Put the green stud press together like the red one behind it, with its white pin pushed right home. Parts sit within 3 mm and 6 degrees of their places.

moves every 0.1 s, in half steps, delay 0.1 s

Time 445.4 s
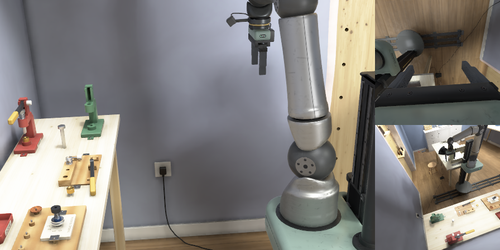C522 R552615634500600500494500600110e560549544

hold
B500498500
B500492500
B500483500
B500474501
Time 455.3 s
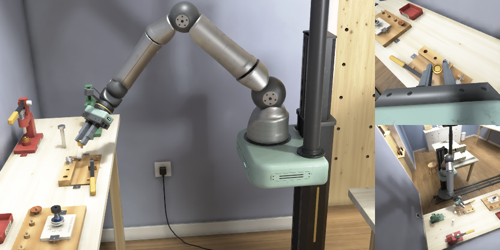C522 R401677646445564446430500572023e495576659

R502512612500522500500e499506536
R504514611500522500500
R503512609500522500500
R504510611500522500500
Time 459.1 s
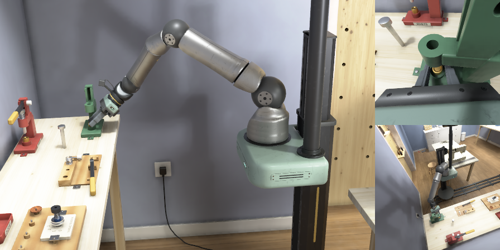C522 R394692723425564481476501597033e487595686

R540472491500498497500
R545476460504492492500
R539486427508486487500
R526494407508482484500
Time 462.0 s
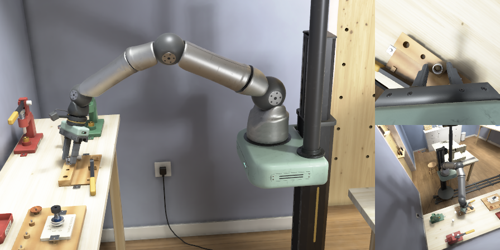C522 R390694641475594476431500572036e482596635

hold
R500498500
R500480500
R500460503
R500450510500506500500
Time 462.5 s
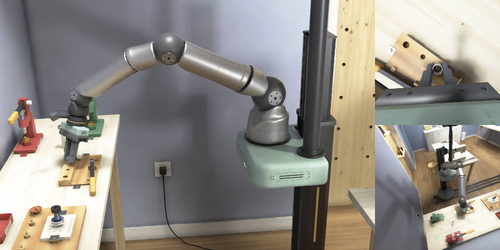C522 R390693641475594476431500572022e483596635

R502452523500516500500
R502456548500530500500e515478497
R504462571500544500500
R504464581500552500500
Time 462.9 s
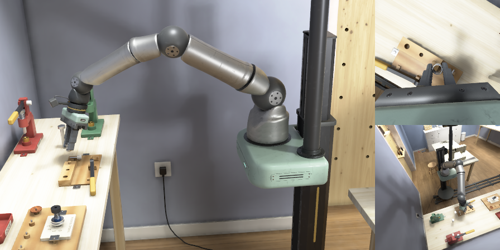C522 R390682647472594480441500581022e486590635

R506462587500554500500
R506464587500554500500
R506466587500554500500
R507470584500554500500e496504495
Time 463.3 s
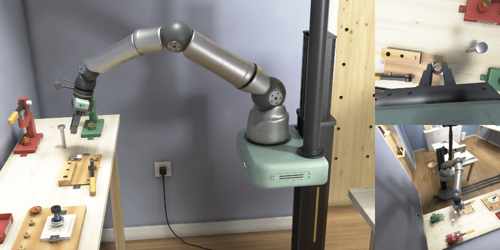C522 R392674665466594492478500598022e489586636

R507474584500554500500e494510495
R507480584502554499500e490514500
R508482586500554500500e486518505
R509486585500554500500e481524508
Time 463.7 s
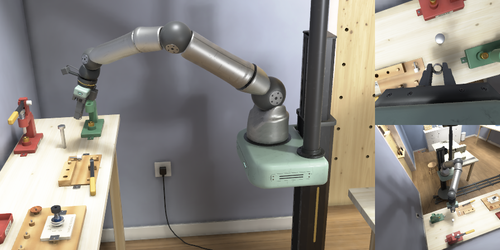C522 R393668684467594507520500598022e488588635

R509488585500554500500e479528512
R509492585500554500500e476532518
R509494585500554500500
R508496583500552500500
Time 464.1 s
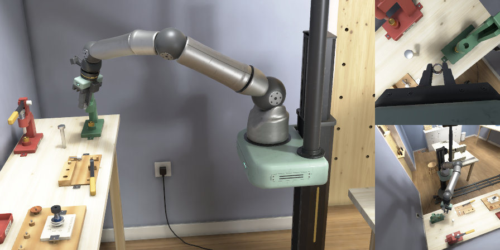C522 R395665703472594519558500581022e483594638

R507498579500548500500
R499508563500532500500
R490518544500514500500
R492514523
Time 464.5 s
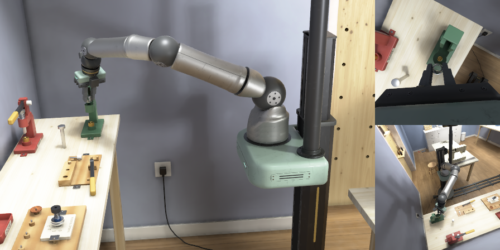C522 R397665720481594527582500557022e478601647

R497504507501502502500
hold
hold
hold
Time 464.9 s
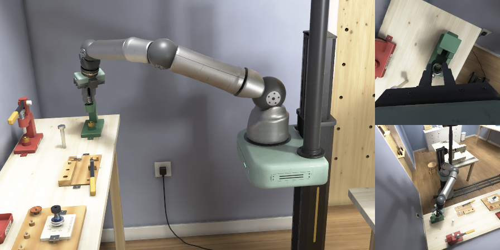C522 R396667723481594528583500555022e477604649

hold
R498504501
R498508504
R499510506
R499510506
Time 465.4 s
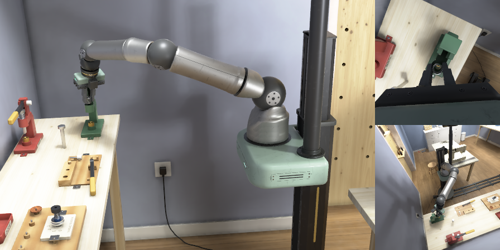C522 R395668723481594528583500555022e476604649

hold
R500502500
hold
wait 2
R500502500500500500510
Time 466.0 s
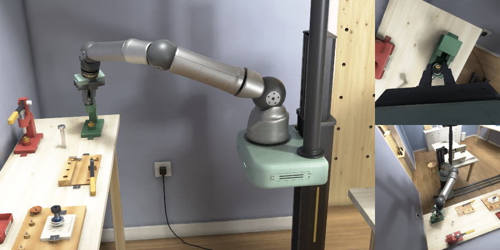C522 R395669724481594529583500555022e476605650

R500502500500500500508
hold
hold
R502496499
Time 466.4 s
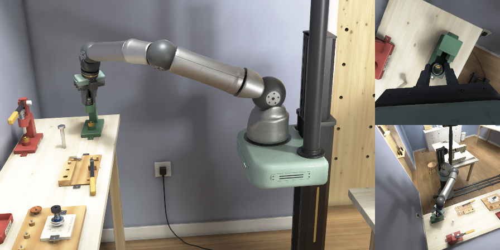C522 R395669724481594529583500555030e476605650

R504478492
R507462483e507484483
R508460460501496502500
R504468438504492502500
